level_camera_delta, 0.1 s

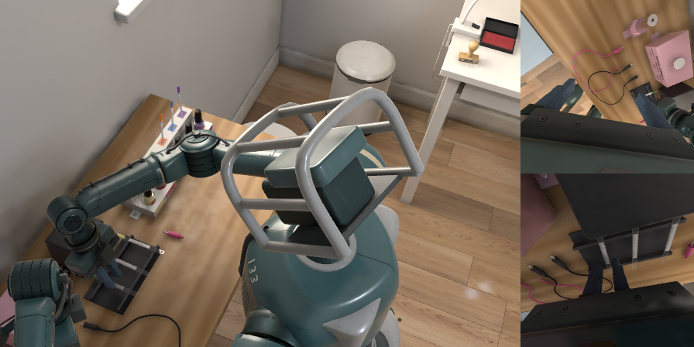R -267 1186 643, 31 94 -13, 41 0 91, 18. L -281 990 415, 1 100 0, -42 0 91, 110. Base. Camera 1234, 4 78 62, 100 -5 0

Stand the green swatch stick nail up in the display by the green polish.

R500506500499500499500 B500500500
